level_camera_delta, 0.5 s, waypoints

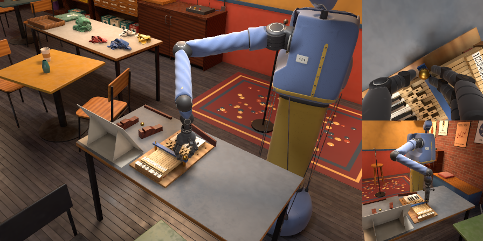R 52 1199 1450, 0 100 0, -96 0 -30, 32, tips 0 -27 176, 15 29 178, -15 26 178. Base. Camera 1293, 1 55 84, 100 -2 0

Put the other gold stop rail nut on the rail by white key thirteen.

R499486502500500500508t500495500i500501500m500504500 B500500500
